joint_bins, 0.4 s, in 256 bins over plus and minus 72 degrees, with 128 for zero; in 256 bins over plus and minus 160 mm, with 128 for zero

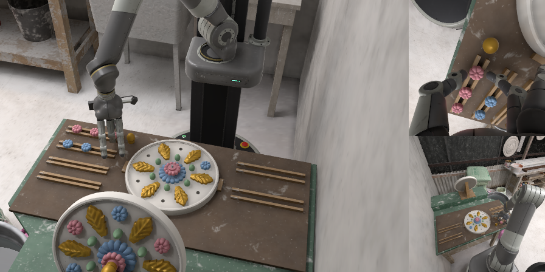R joints 53 31 10 119 -19 36 -66, 390 -328 818, 0 0 -100, 94 34 0, 41, tips 0 -33 176, 30 125 157, 0 31 178, -30 125 157. Torso joints 714. Camera 1484 138 1959, -70 -8 -70, -16 99 4

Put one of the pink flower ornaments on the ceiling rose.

128 129 128 128 128 127 129 68 128 128 128 128 128 128 128 128 128 128 128 128 128
